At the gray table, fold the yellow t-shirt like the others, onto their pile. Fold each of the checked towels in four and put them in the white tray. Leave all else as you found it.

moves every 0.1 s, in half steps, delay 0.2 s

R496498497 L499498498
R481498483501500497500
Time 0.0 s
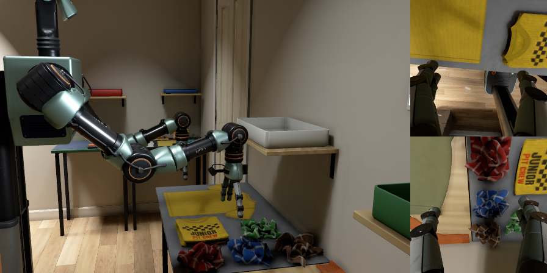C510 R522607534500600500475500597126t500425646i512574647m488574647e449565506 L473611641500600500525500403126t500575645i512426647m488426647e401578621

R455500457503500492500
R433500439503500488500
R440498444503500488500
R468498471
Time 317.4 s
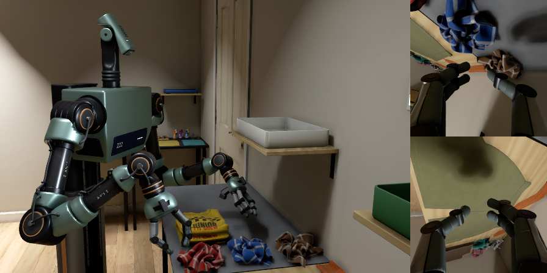C510 R481614476539591486584470545028t500477646i512522647m488522647e390603481 L543629572544567440557531576028t500523646i512478647m488478647e445614635

hold
hold
hold
hold
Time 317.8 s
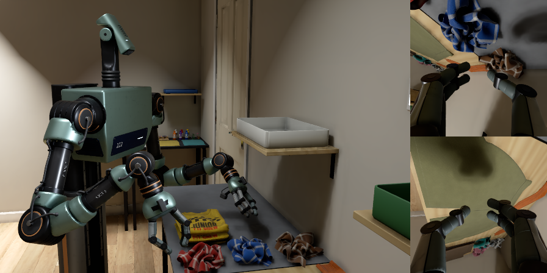C510 R480614476540591486584470545028t500477646i512522647m488522647e390603481 L543629572544566440558530576028t500523646i512478647m488478647e447614634

hold
hold
hold
hold
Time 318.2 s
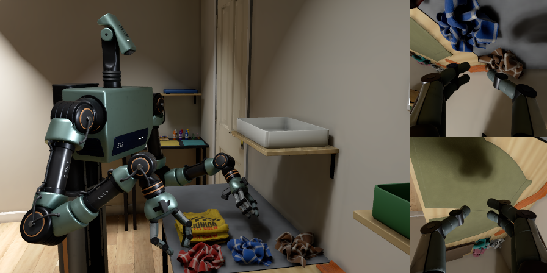C510 R481614476539591486584470545028t500477646i512522647m488522647e391604482 L544629571544567440558531576028t500523646i512478647m488478647e447614634

L501504497501492511500t500498500i500501500m500502500
L504510494503486521500t500496499i500503499
L503512492502482523500t500499500i500501500m500501500
L503512492503480525500
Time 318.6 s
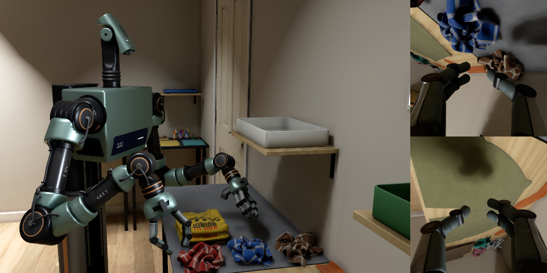C510 R481614476540591486584470545028t500477646i512522647m488522647e391604482 L544630571543569441554533578026t500522646i512479647m488479647e448614633

L502512495505480524500
L502512495505480524500
L502512495504480522500
L504512494504480522500
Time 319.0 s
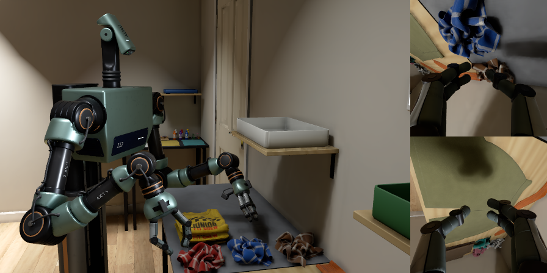C510 R481614476540591486584470545028t500477646i512522647m488522647e391604482 L545633570537578449536538585025t500521646i512479647m488479647e451613626

L505512496504480522500
L503512496503478521500
L503512496505476520500
L501512497505476520500
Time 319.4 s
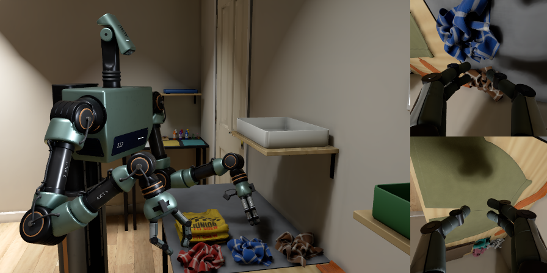C510 R481614476540591486584470545028t500477646i512522647m488522647e391604482 L546636568531585457517540590025t500521646i512479647m488479647e456612619

L504510498505476520500
L502510499505476520500
L504508498504476518500
L504508498504476518500
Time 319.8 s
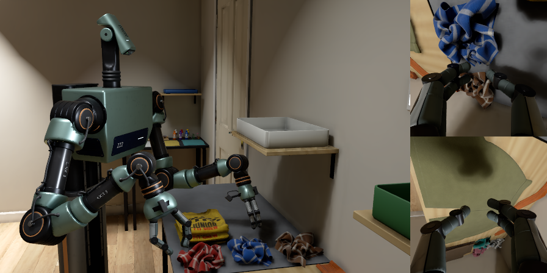C510 R481614476540591486584470545028t500477646i512522647m488522647e391603482 L546639568525590465495538592025t500521646i512479647m488479647e459610615

L502508499506476517500
L502508499506476517500
L502508499508476516500
L504508500508476516500
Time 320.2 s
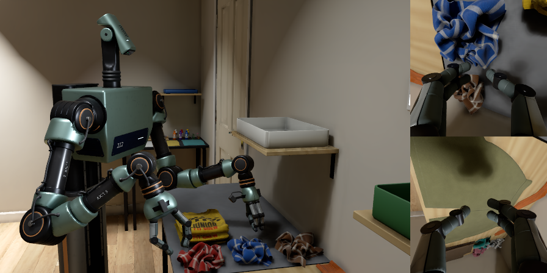C510 R481614476540591486584470545028t500477646i512522647m488522647e391603482 L547641567519594472474532591025t500521646i512479647m488479647e463608611

L502510499508476516500
L502512499510474515500
L502514499511474515500
L501516497511476515500
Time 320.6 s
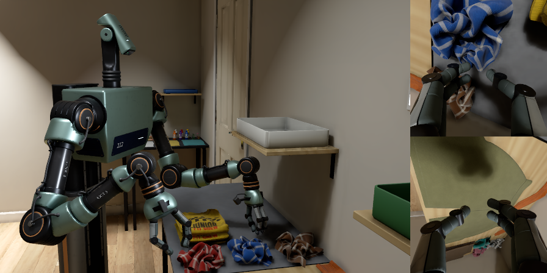C510 R481614476540591486584470545028t500477646i512522647m488522647e390603482 L547644567512597481455523587025t500521646i512479647m488479647e468605608

L501522497511476515500
L501530497512478512500
L500540500508486507500
L498544501
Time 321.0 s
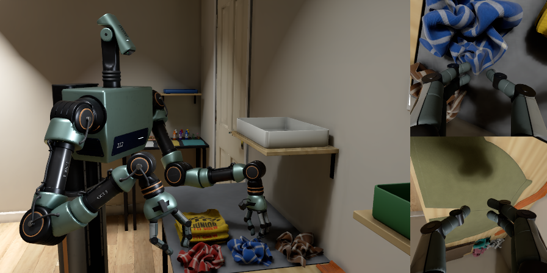C510 R481614476540591486584470545028t500477646i512522647m488522647e390603482 L548648567504599491439510578025t500521646i512479647m488479647e473602604

L497532504
L499512503500500500500
hold
hold
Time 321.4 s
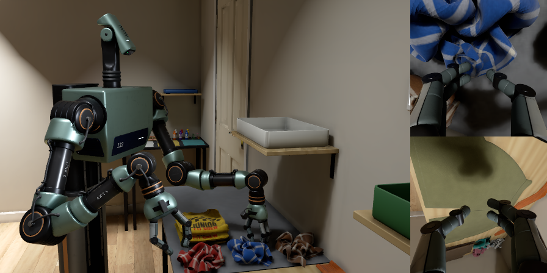C510 R481614476540591486584470545028t500477646i512522647m488522647e390603482 L548656566502600493435506576025t500521646i512479647m488479647e474601604

L498498501
hold
L496494500498500501500
L496488500493500503500
L494488496492500506500
L493496494493500508500
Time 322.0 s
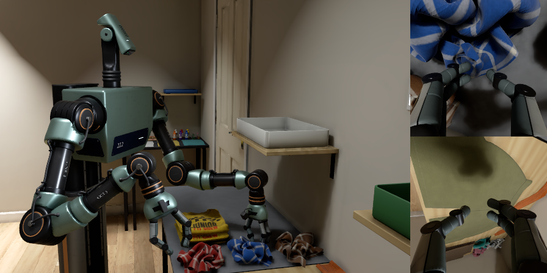C510 R481614476539591486584470545028t500477646i512522647m488522647e390603482 L548655566502600493435506576025t500521646i512479647m488479647e474601604

L492504493495500509500
L493510494496500506500
L495508498497500504500
hold
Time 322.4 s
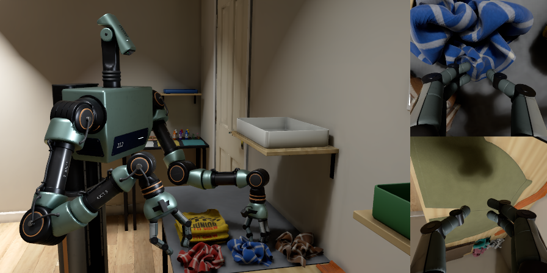C510 R481614476540591486584470545028t500477646i512522647m488522647e390603482 L546655565496599488435507576025t500521646i512479647m488479647e476600605

hold
hold
Lm500501500
hold
L500500500
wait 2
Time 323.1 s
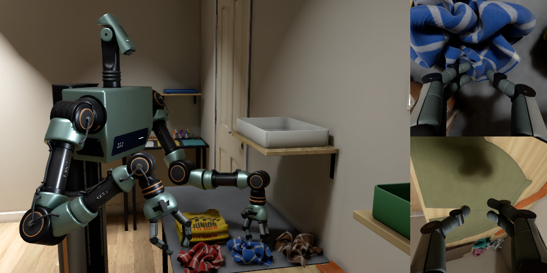C510 R481614476540591486584470545028t500477646i512522647m488522647e390603482 L546656564495599487435506576025t500521646i512479647m488480647e476600605

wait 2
Lt500495500i500505500m500505500
hold
Lt500495500i500506500m500505500
Lt500495500i500506500m500505500
Lt500495500i500506500m500505500
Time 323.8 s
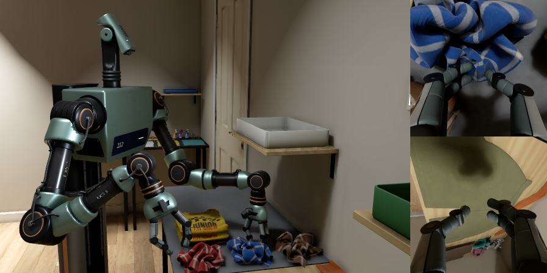C510 R481614476540591486584470545028t500477646i512522647m488522647e390603482 L546656564495599487435506576018t500518646i512482647m488483647e477600605

Lt500495500i500506500m500505500
L499498503t500495500i500506500m500505500
Lt500495500i500506500m500505500
Lt500495500i500506500m500505500
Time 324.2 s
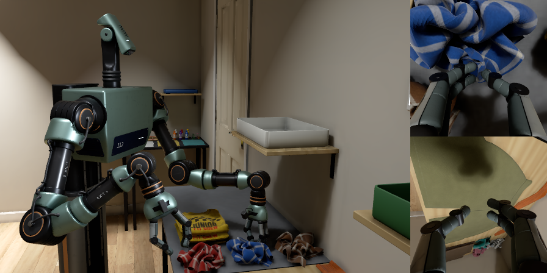C510 R481614476540591486584470545028t500477646i512522647m488522647e390603482 L546656564495599487435506576006t500512646i512489647m488489647e477600605

Lt500495500i500506500m500505500
Lt500494499i500507499m500506499
Lt500493499m500506500
Lt500491496i500508496m500506497
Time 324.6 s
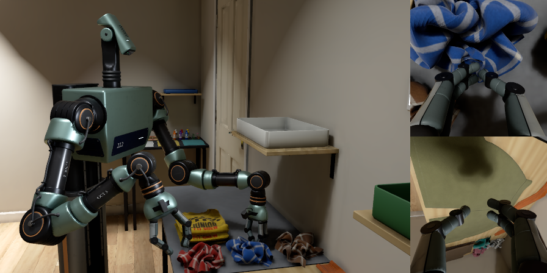C510 R481614476540591486584470545028t500477646i512522647m488522647e390603482 L546656564495599487435506576000t500508646i512495648m488494647e477600605

Lt500481490i500516492m500514493
Lt500473484i500523488m500521489
Lt500472483i500524487m500521489
hold
Lt500473483
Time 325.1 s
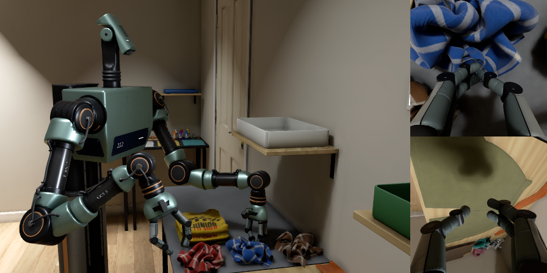C510 R481614476540591486584470545028t500477646i512522647m488522647e390603482 L546656564495599487435506576000t500506646i512496648m488496647e477600605

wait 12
L500490524503508496500
L504480547506516490500
L509480560506518490500
L506488559506518493500
L509492560506518495500
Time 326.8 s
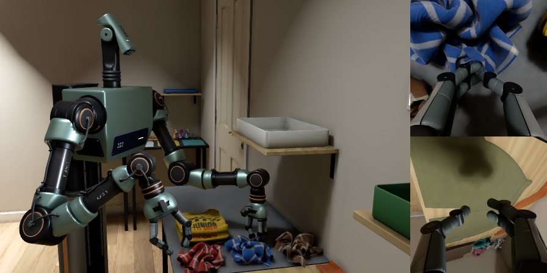C510 R481614476540591486584470545028t500477646i512522647m488522647e390603482 L547654569497599490439507579000t500506646i512496648m488497647e475601607

L509496560507516497500
L511496561508514498500
L509498560508514498500
L505498562507516497500
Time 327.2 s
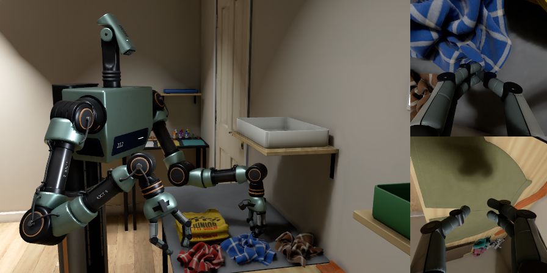C510 R481614476540591486584470545028t500477646i512522647m488522647e390603482 L549653581500600494450505586000t500506646i512496648m488497647e475604614

L503498563505516497500
L502498561505514497500
L502498556505512497500
L500500538504508498500
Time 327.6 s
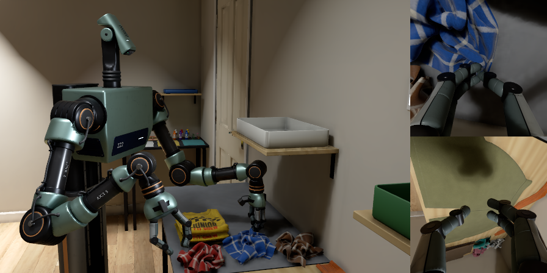C510 R481614476540591486584470545028t500477646i512522647m488522647e390603482 L550653594502600499460502592000t500506646i512496648m488497647e475605621

hold
hold
hold
hold
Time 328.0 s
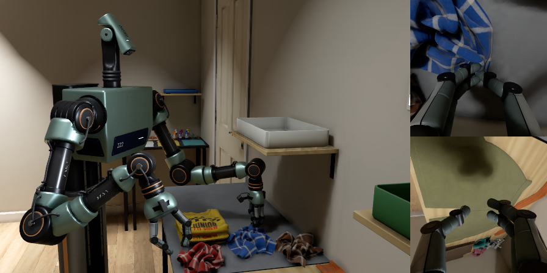C510 R481614476540591486584470545028t500477646i512522647m488522647e390603482 L551653601503600501465500594000t500506646i512496648m488497647e475606627

B500501500
B496506500
B490515500
B482526499
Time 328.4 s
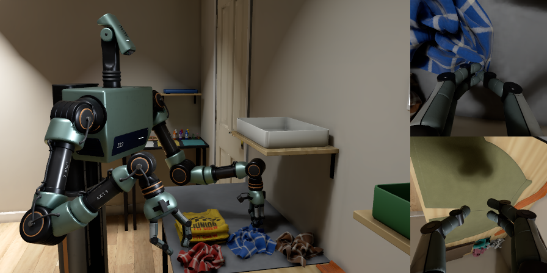C510 R481614476540591486584470545028t500477646i512522647m488522647e391603482 L551653601503600501465500594000t500506646i512496648m488497647e475606627

B475537499
B469546499
L497498508 B466551499
B463555499
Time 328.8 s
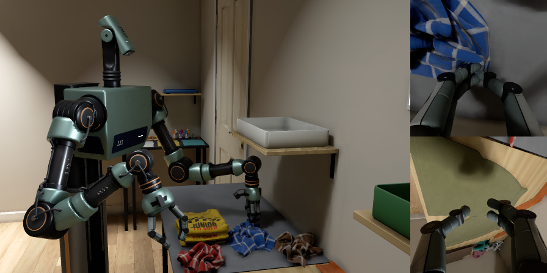C510 R477614490540591486584470545028t500477646i512522647m488522647e387604493 L548653615503600502465499594000t500506646i512496648m488497647e472606638

B463555499
B465552499
B468548498
B471542499
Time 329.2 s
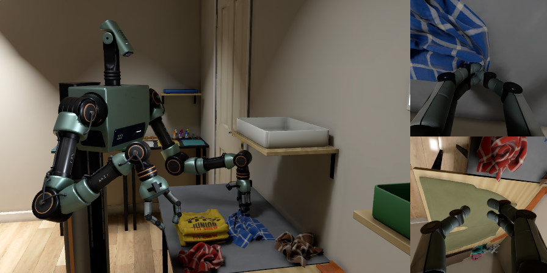C510 R470614517539591486584470545028t500477646i512522647m488522647e381603519 L541653641503600501465500594000t500506646i512496648m488497647e466606664

B477535499
B484525500
B492513500
B494503504
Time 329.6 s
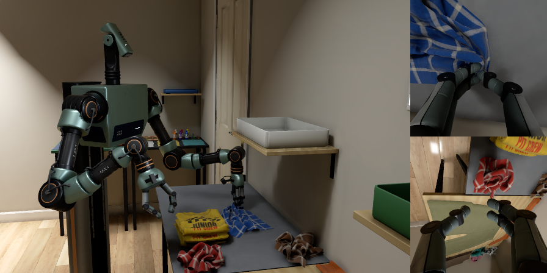C510 R465614537539591485585470544028t500477646i512522647m488522647e376604541 L537653661503600501466500594000t500506646i512496648m488497647e461606685

B490498514
B479497530
B468497546
B457496559
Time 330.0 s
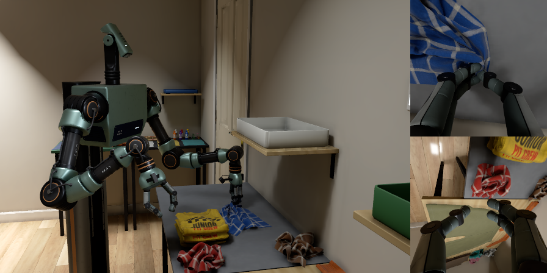C510 R466615540539591487584470546028t500477646i512522647m488522647e375603544 L534653666502600502463499593000t500506646i512496648m488497647e458606690

B451495568
B448494572
B449494573
B452494570
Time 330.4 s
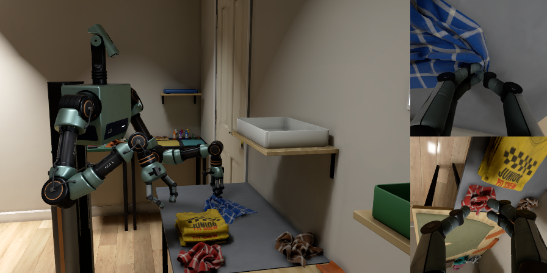C510 R464613560542591493574470560028t500477646i512522647m488522647e375603547 L509652697503600502448500585000t500506646i512496648m488497647e434606704

B457494564
B464495552
B474497537
B485499522
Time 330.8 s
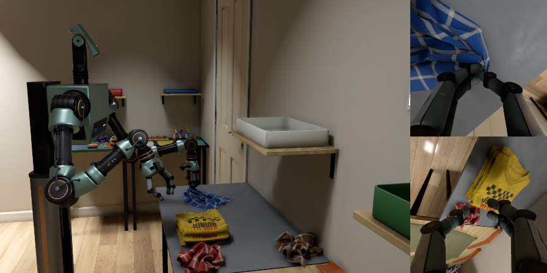C510 R461614581542591502561470574028t500477646i512522647m488522647e376604551 L478653723502600502432500573000t500506646i512496648m488498647e402606717

hold
hold
hold
hold
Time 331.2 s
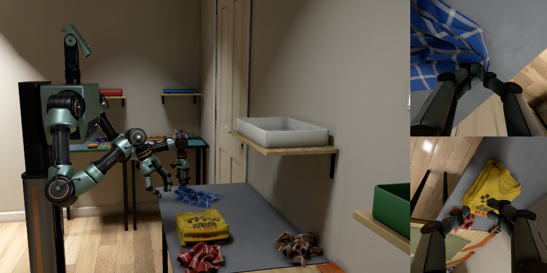C510 R459614586542591504557470577028t500477646i512522647m488522647e375604553 L468652729502600502428500570000t500505646i512496648m488498646e389606720

hold
hold
hold
hold
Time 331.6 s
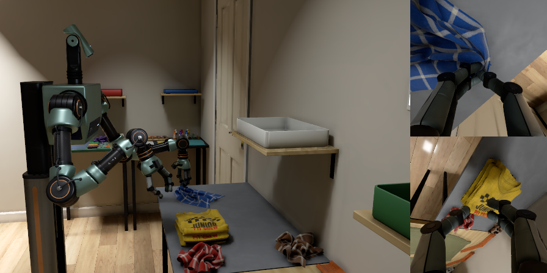C510 R459614586542591504557470577028t500477646i512522647m488522647e375603552 L469652729502600502428500570000t500505646i512496648m488498646e390606719

hold
hold
L482498495494490501500
L466498489486480502500
